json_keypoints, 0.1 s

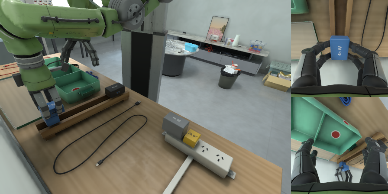R 295 -183 133, 28 6 -96, -19 98 0, 126, tips 18 -74 147, 18 74 147, -18 74 147, -18 -74 147. L 575 -105 91, 0 0 -100, 46 89 0, 37, tips 18 26 145, 18 -27 146, -18 -27 145, -18 26 146. Base. Camera 855 276 416, -80 -20 -57, -28 96 6
{"right": {"points": [261.0, -189.7, 247.9, 309.0, -254.7, 133.0, 281.0, -111.3, 133.0], "thumb": [18.4, -73.8, 146.7], "index": [18.4, 73.7, 146.7], "middle": [-18.4, 73.7, 146.7], "ring": [-18.4, -73.7, 146.7]}, "left": {"points": [574.6, -104.9, 210.8, 587.7, -79.4, 90.9, 561.6, -129.7, 90.7], "thumb": [18.1, 26.2, 145.3], "index": [18.4, -26.5, 145.7], "middle": [-18.4, -26.7, 145.4], "ring": [-18.4, 26.1, 145.6]}, "base": [0.0, 0.0, 0.000]}

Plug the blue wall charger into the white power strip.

{"right": {"points": [260.8, -189.6, 247.8, 309.1, -254.7, 133.1, 281.1, -111.4, 132.9]}, "left": {"points": [574.3, -104.5, 232.9, 584.0, -85.6, 112.9, 564.7, -122.6, 112.8], "thumb": [18.4, -10.6, 126.5], "index": [18.4, 24.4, 114.9], "middle": [-18.4, 23.3, 115.7], "ring": [-18.4, -23.8, 114.8]}, "base": [0.1, 0.0, 0.000]}
